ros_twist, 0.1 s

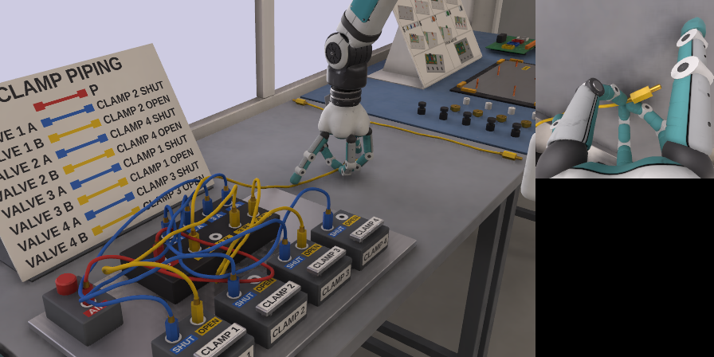R 601 -115 10, 0 0 -100, -100 6 0, 1, tips 0 -8 133, 103 -33 138, 5 8 132, -6 7 133, -107 -35 134. Base. Camera -2 843 558, 57 -69 -45, -77 -64 -1

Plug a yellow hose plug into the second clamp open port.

twist: {linear: {x: -0.003, y: 0.002, z: 0.045}, angular: {x: 0.00, y: 0.00, z: 0.00}}
gripper: {position: 0.000}
thumb: {thumb_x: 0.000, thumb_y: -0.015, thumb_z: 0.010}
index: {index_x: 0.000, index_y: 0.000, index_z: 0.000}
middle: {middle_x: 0.005, middle_y: 0.010, middle_z: 0.010}
ring: {ring_x: -0.010, ring_y: 0.010, ring_z: 0.010}
little: {little_x: 0.016, little_y: 0.006, little_z: 0.014}
cmd_vel: {linear: {x: 0.000, y: 0.000}, angular: {z: 0.00}}
